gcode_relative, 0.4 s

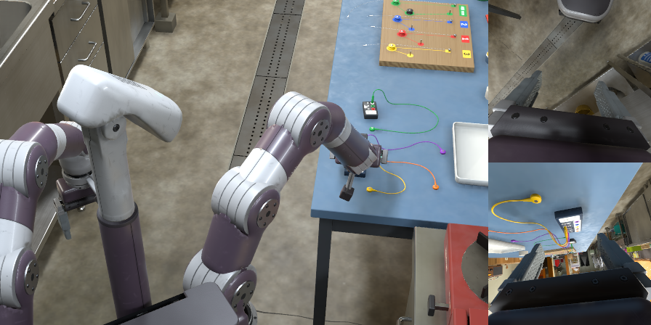R 338 -677 72, 61 -49 -63, 62 79 -1, 94. L 410 -57 80, 0 0 -100, 0 100 0, 94. Camera -773 171 1216, 68 -34 -65, -46 -89 -2

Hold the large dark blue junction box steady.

T1 G91 G1 X11.4 Y-5.4 Z-32.8 A0.4 B-0.4 C0.0 S63.0
T2 G91 G1 X0.0 Y-0.1 Z0.0
